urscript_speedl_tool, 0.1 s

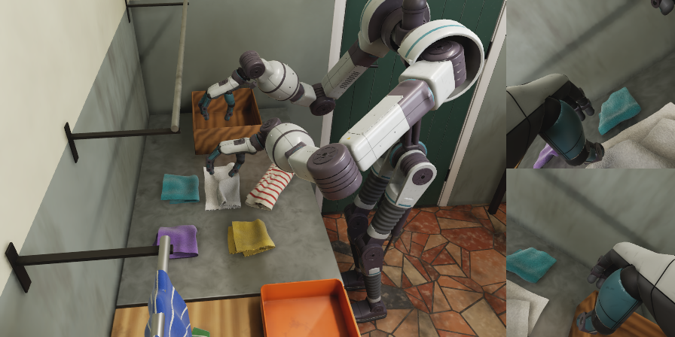R -152 889 1531, -14 99 -1, -99 -14 -9, 61, tips 21 17 153, 30 98 154, 6 98 155. L -123 987 1298, -38 93 -5, 92 38 11, 56, tips 21 -20 153, 30 -96 155, 5 -97 155. Base. Camera 1913, 0 60 80, 100 1 0

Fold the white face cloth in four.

speedl(in_tool([0.000, 0.000, 0.000, 0.00, 0.00, 0.00]), a=5) # right
rq_move(127) # right
set_thumb([0.000, 0.000, 0.000]) # right
set_index([0.000, 0.000, 0.000]) # right
set_middle([0.000, 0.000, 0.000]) # right
speedl(in_tool([0.000, 0.000, 0.000, 0.00, 0.00, 0.00]), a=5) # left
rq_move(135) # left
set_thumb([0.000, 0.000, 0.000]) # left
set_index([0.000, 0.000, 0.000]) # left
set_middle([0.000, 0.000, 0.000]) # left
set_base([0.000, 0.000, 0.00])
